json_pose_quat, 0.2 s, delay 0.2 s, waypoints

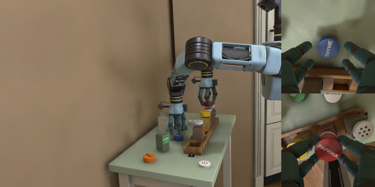R 378 -81 141, 0 0 -100, -30 -95 0, 29, tips 19 -21 130, 19 24 130, -19 23 130, -19 -22 131. L 483 122 50, 0 0 -100, 7 -100 0, 55, tips 19 35 131, 19 -36 131, -19 -36 131, -19 35 131. Base. Camera 135 1168 420, 45 -88 -17, -90 -44 -7
{"right": {"position": [0.378, -0.081, 0.141], "rotation": [0.002, 0.988, -0.152, 0.000], "gripper": 0.029, "thumb": [0.019, -0.021, 0.130], "index": [0.019, 0.024, 0.130], "middle": [-0.019, 0.023, 0.130], "ring": [-0.019, -0.022, 0.131]}, "left": {"position": [0.483, 0.122, 0.050], "rotation": [0.001, 0.999, 0.034, 0.000], "gripper": 0.055, "thumb": [0.019, 0.035, 0.131], "index": [0.019, -0.036, 0.131], "middle": [-0.019, -0.036, 0.131], "ring": [-0.019, 0.035, 0.131]}, "base": [0.000, 0.000, 0.000]}

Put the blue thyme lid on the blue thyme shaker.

{"right": {"position": [0.378, -0.081, 0.138], "rotation": [0.001, 0.988, -0.155, 0.001], "gripper": 0.014, "thumb": [0.018, -0.008, 0.126], "index": [0.021, 0.001, 0.121], "middle": [-0.017, -0.001, 0.121], "ring": [-0.017, 0.001, 0.122]}, "left": {"position": [0.482, 0.121, 0.045], "gripper": 0.046, "thumb": [0.019, 0.030, 0.131], "index": [0.019, -0.031, 0.131], "middle": [-0.019, -0.031, 0.131], "ring": [-0.019, 0.030, 0.131]}, "base": [-0.001, -0.001, 0.000]}
